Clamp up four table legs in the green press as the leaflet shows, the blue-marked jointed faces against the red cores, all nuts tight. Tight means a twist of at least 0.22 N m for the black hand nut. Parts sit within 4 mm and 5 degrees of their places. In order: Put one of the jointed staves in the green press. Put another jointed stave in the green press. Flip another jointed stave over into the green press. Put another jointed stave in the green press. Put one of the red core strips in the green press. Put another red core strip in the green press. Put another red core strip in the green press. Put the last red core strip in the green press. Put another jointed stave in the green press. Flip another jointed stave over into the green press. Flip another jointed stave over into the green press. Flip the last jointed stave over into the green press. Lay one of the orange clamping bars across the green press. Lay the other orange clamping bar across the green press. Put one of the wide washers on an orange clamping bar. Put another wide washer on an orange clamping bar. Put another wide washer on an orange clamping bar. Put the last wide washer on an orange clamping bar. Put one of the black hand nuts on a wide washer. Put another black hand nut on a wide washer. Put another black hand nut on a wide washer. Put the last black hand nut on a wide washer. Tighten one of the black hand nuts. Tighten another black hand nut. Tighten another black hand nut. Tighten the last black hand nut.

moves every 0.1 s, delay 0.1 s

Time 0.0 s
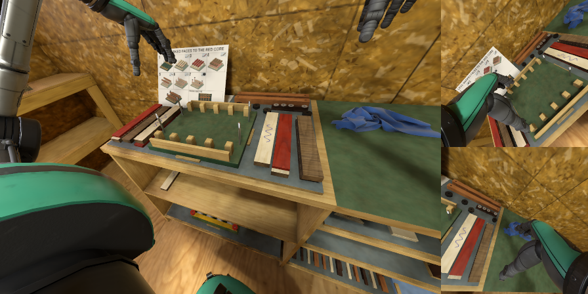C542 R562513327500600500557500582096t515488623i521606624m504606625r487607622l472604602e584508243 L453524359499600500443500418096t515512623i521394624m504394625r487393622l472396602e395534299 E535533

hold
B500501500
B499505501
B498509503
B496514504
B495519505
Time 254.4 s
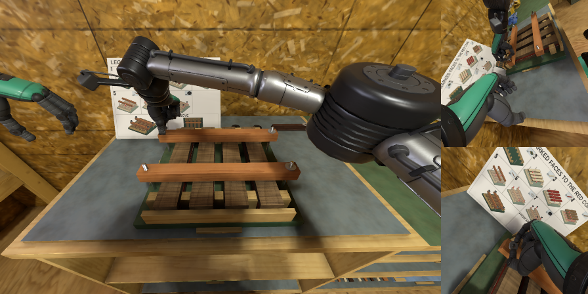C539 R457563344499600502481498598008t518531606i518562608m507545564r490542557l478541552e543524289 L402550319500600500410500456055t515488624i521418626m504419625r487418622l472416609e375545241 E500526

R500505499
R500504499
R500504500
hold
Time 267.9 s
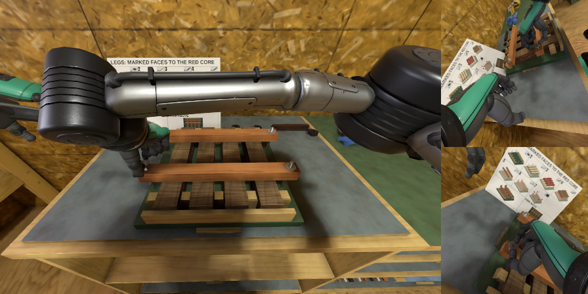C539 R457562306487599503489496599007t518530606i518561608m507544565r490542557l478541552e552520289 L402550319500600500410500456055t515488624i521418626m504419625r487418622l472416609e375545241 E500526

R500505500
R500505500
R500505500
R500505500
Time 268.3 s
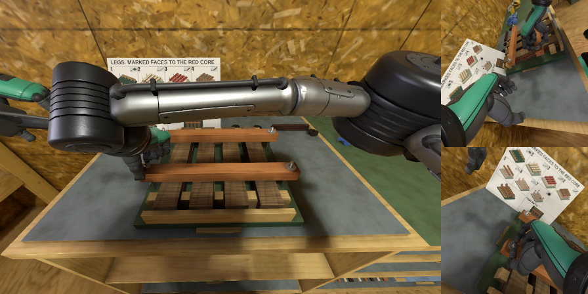C539 R457564307487599503489496599007t518530606i518561608m507544565r490542557l478541552e552521290 L402550319500600500410500456055t515488624i521418626m504419625r487418622l472416609e375545241 E500526

R500504500
hold
hold
Rt500501499i501497498
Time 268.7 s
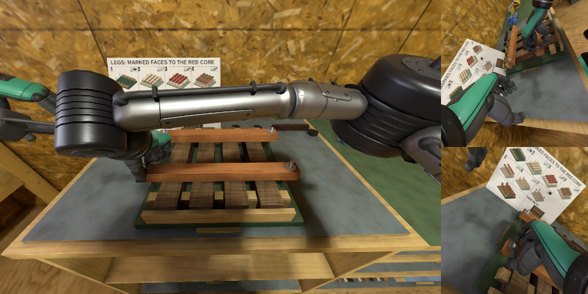C539 R457566307487599503489496599007t518530606i518562608m507544565r490542557l478541552e552522290 L402550319500600500410500456055t515488624i521418626m504419625r487418622l472416609e375545241 E500526

R500500500t500501500i500499500
Rt500499500i500501500
R500499500t500498500
Rt500497501i500502500
R500498500t500497500i500503500
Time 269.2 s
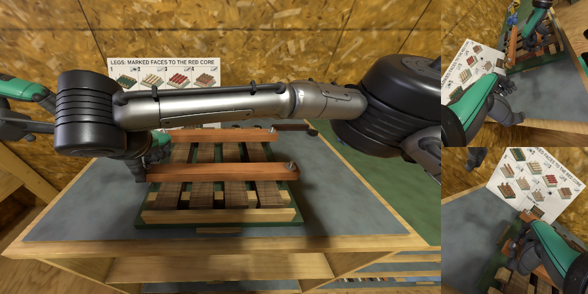C539 R457566307487599503489496599009t518529606i518562608m507544565r490542557l478541552e552522290 L402550319500600500410500456055t515488624i521418626m504419625r487418622l472416609e375545241 E500526

R500492500t499494500i499507500m500500502r500500501l500500501e500492498
R500484500t499494500i499507499m500499505r500498503l500500503e499489497
R500475500t499497500m500500506r500499506l500500503
R500470500i500502500m500500506r500499505l501498505
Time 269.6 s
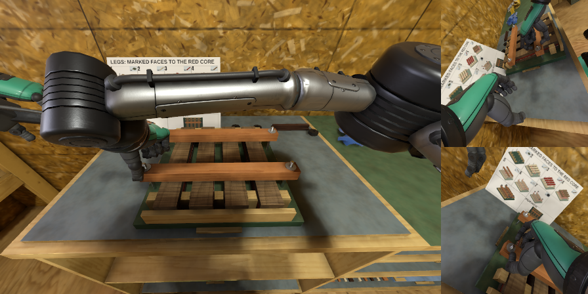C539 R457561307487599503489496599019t517523606i517570607m507543568r490541560l478541554e552519289 L402549319500600500410500456055t515488624i521418626m504419625r487418622l472416609e375545241 E500526

R500474500t500501500m500500504r500500504l501498503
R500481499m500500503l501499503
R500490500r500500502
Rl500500501
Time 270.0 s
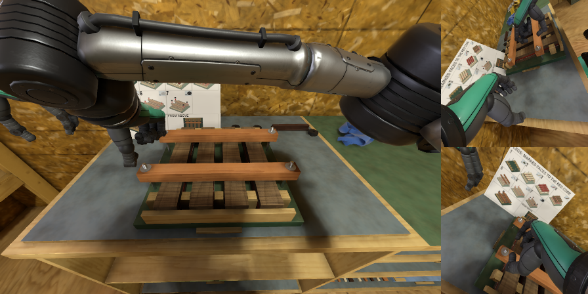C539 R457552307487599503489496599019t517523606i517571608m507543574r490540565l479539559e552516288 L402550319500600500410500456055t515488624i521418626m504419625r487418622l472416609e375545241 E500526

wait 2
Rt500499501i499501502
Rt501494509i498508510
Rt503482516i498521516
Rt499472515i499527513
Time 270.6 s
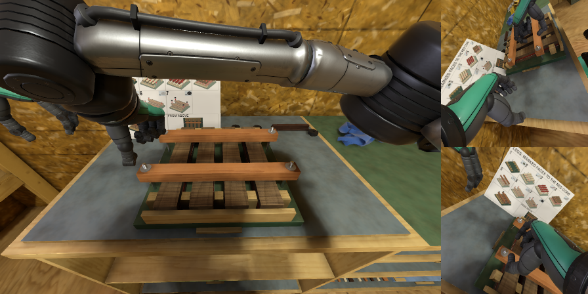C539 R457552307487599503489496599026t517519612i515577616m507543574r490540566l479539559e551516288 L402550319500600500410500456055t515488624i521418626m504419625r487418622l472416609e375545241 E500526

Rt500473507i501520505
Rt498483501i501512499
Rt498493499
hold
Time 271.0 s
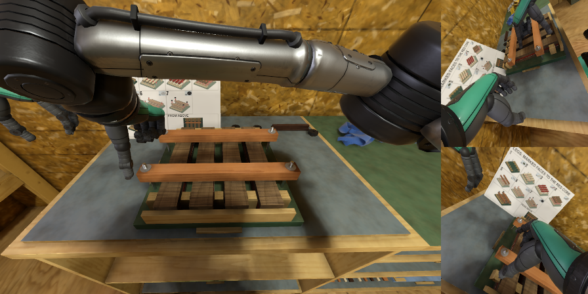C539 R457552307487599503489496599069t517489623i515603625m507543574r490540566l479539559e551516288 L402550319500600500410500456055t515488624i521418626m504419625r487418622l472416609e375545241 E500526

hold
Rt500499500
Rt500499500
Rt500503501i500499500
R506500503t500511501i500494501
R515500508t500511501i500490501
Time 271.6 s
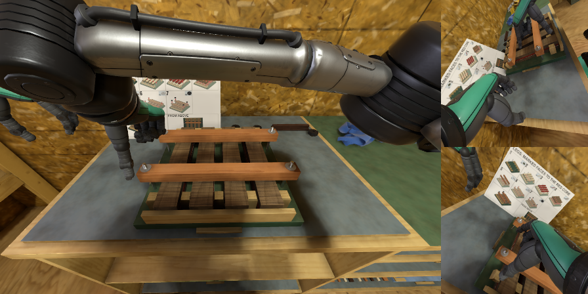C539 R457552307487599503489496599068t515490624i515602625m507543574r490540566l479539559e551516288 L402550319500600500410500456055t515488624i521418626m504419625r487418622l472416609e375545241 E500526

R527500516500499500500t500511500i500491500
R537499522500498499500t500511500i500493499
R544499527500497499500t500513500i500492499e543505497
R546499528500497499500t500513500i500489500e545505494
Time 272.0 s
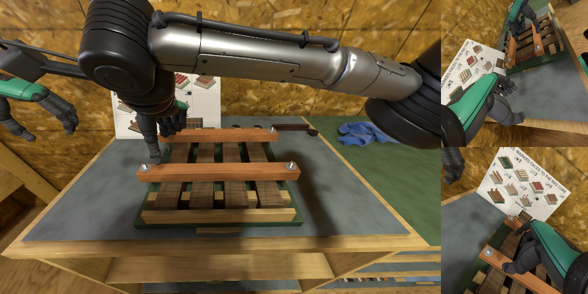C539 R469552314487599503488496599046t516506624i515590626m507543574r490540566l479539559e561518289 L402550319500600500410500456055t515488624i521418626m504419625r487418622l472416609e375545241 E500526

R547499528500497499500t500504500i500489500
R547499528499497499500t500503500i500496500
R547499528499498499500t499500500i500499500
R547499528500498499500t499503500i499498500
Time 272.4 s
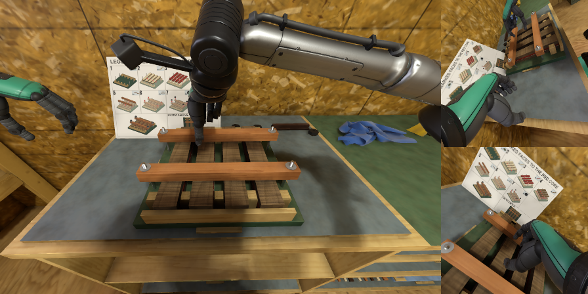C539 R489551326488599502483496599033t515514624i515579625m507543574r490540566l479539559e579521285 L402549319500600500410500456055t515488624i521418626m504419625r487418622l472416609e375545241 E500526

R546499528500497499500t500501500i500497500e532508486
R546499528500497499500t501505499i501493499m500500498r500500498l500500499e529506485
R547499528500498499500t500501500i500498500m499500500r499500500l500500501e526506485
R547499529500498499500i500501500r500500501l500500501e523507486
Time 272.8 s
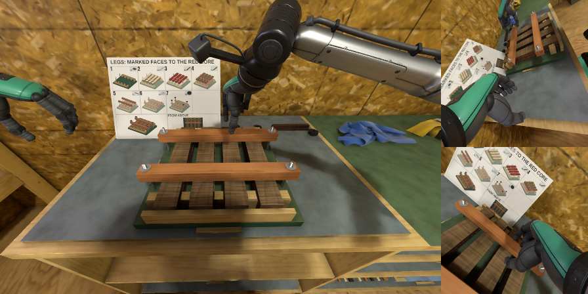C539 R508551337490599502480496598026t515517624i516574625m507544573r490540565l479539559e593525280 L402549319500600500410500456055t515488624i521418626m504419625r487418622l472416609e375545241 E500526

R547499529500497499500m500500501
R546500529500497499500
R545502529500497499500
R544506531500496499500
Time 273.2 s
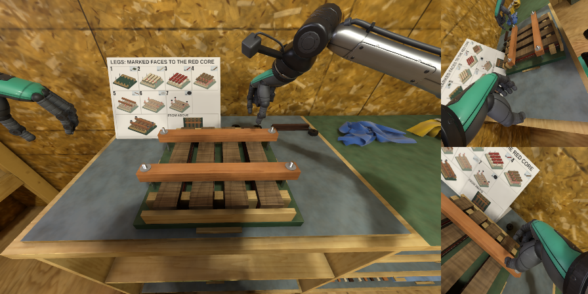C539 R527551349491600501476497597029t515516624i515576625m506543574r490540566l479539560e601528275 L402549319500600500410500456055t515488624i521418626m504419625r487418622l472416609e375545241 E500526

R541512533500495498500
R537517536501494498500e499507502
R531523537501493497500e494507506
R528528536501492497500
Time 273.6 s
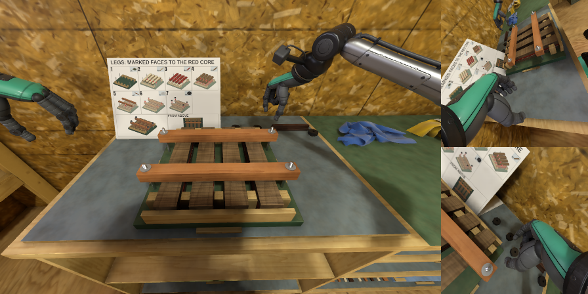C539 R544557364494600501469497595029t515516624i515576625m506544574r490540566l479539560e603532274 L402550319500600500410500456055t515488624i521418626m504419625r487418622l472416609e375545241 E500526

R522534531500493497500
R516538524501495498500
R509535514501497499500
R504527506
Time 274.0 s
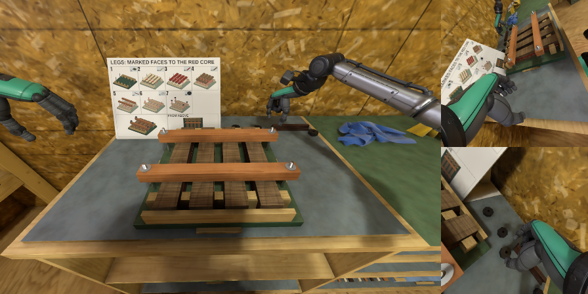C539 R553571375498600500460499592029t515516624i515576625m506544574r490540566l479539560e599536278 L402550319500600500410500456055t515488624i521418626m504419625r487418622l472416609e375545241 E500526

R501515501
R500507500
hold
hold
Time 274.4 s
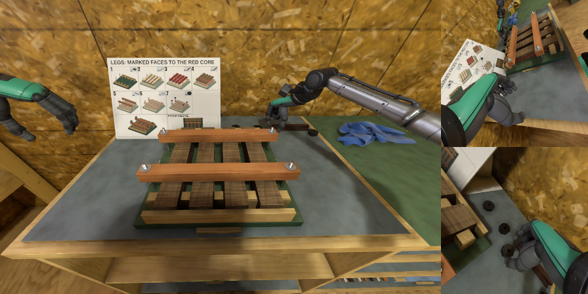C539 R553577376498600501460498592029t515516624i515576625m506544574r490540566l479539560e599540278 L402550319500600500410500456055t515488624i521418626m504419625r487418622l472416609e375545241 E500526

hold
R502504500501500499500
R504510501
R503515501501501499500
R502516501
